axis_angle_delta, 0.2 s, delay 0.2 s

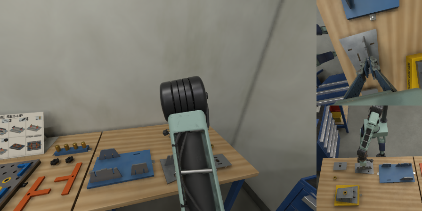R 493 -137 938, 1 -1 -100, 100 0 1, 5. Base. Camera 10 112 1510, 88 -23 -41, -25 -97 0

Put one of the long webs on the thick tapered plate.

position: 0.0 0.0 -0.3; rotation: 0.21 -0.98 -0.07 0.2; gripper: 0.0
base: 0.0 0.0 0.0
